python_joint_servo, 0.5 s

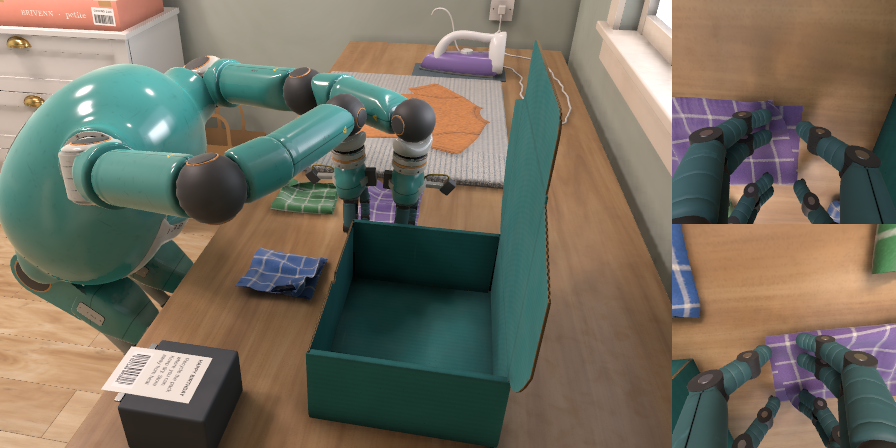R joints 133 62 -80 104 100 -86 -19, 540 -92 787, 9 6 -99, -1 100 6, 25, tips 0 -21 145, 12 20 147, -12 21 147. L joints 141 8 -87 22 -75 98 -46, 626 -88 784, -3 5 -100, 0 -100 -5, 24, tips 0 21 145, 12 -21 147, -12 -20 146. Torso joints 228. Base. Camera 711 -1018 1382, -19 83 -53, 98 22 0
right.servo_j([2.318, 1.082, -1.390, 1.812, 1.737, -1.494, -0.328])
right.gripper.move(0.025)
right.move_thumb(0.000, -0.021, 0.145)
right.move_index(0.012, 0.020, 0.147)
right.move_middle(-0.012, 0.021, 0.147)
left.servo_j([2.453, 0.142, -1.519, 0.381, -1.317, 1.706, -0.810])
left.gripper.move(0.024)
left.move_thumb(0.000, 0.021, 0.145)
left.move_index(0.012, -0.021, 0.147)
left.move_middle(-0.012, -0.020, 0.146)
torso.move(0.228)
base.move(0.000, 0.000, 0.000)

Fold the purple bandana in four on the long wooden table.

right.servo_j([2.295, 1.074, -1.397, 1.807, 1.716, -1.476, -0.332])
right.move_thumb(0.000, -0.021, 0.146)
right.move_middle(-0.012, 0.020, 0.147)
left.servo_j([2.432, 0.150, -1.522, 0.403, -1.321, 1.685, -0.801])
left.move_index(0.012, -0.021, 0.146)
